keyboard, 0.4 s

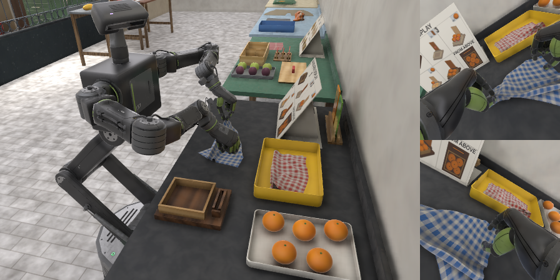R 59 669 1044, 5 98 20, 97 1 -25, 18, tips 15 23 124, 16 69 125, 6 43 74, -10 40 66, -21 39 60. L 57 617 1229, -4 98 -17, -97 0 24, 0, tips 16 -37 123, 17 -50 123, 7 -45 63, -10 -43 56, -22 -42 51. Base. Camera 711, -1 51 86, 100 2 0

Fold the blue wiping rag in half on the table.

R> d1 f18 w1 x1 thumb 0 -1 0 index 0 2 0 ring -1 0 0 L> d2 f5 s1
